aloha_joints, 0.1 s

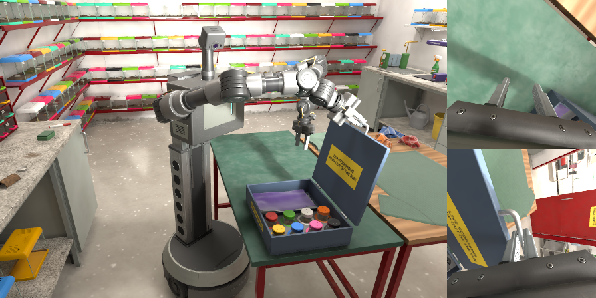R joints 114 -4 -108 55 -29 17 26, 726 150 421, 47 67 -57, 33 47 82, 10. L joints 118 47 -120 132 -71 7 -113, 407 307 177, 1 0 -100, 97 -25 1, 46. Torso joints 713. Base. Camera 1116 -956 799, -64 64 -42, 71 71 0
[2.056, 0.815, -2.098, 2.309, -1.231, 0.129, -1.965, 0.42, 1.995, -0.064, -1.892, 0.959, -0.513, 0.305, 0.460, 0.09, 0.713, 0.000, 0.000, 0.000]

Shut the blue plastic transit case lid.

[2.057, 0.814, -2.098, 2.311, -1.231, 0.130, -1.962, 0.42, 2.001, -0.041, -1.887, 1.001, -0.515, 0.289, 0.460, 0.06, 0.713, 0.000, 0.000, 0.000]
